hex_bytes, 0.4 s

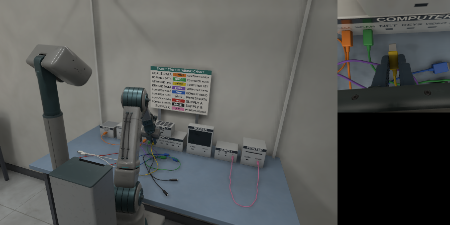R -81 629 1195, 14 89 43, 96 -1 -29, 14. Base. Camera 701, 1 33 94, 100 -3 0

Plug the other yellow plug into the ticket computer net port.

8017BB9047EF852846FFF800800800
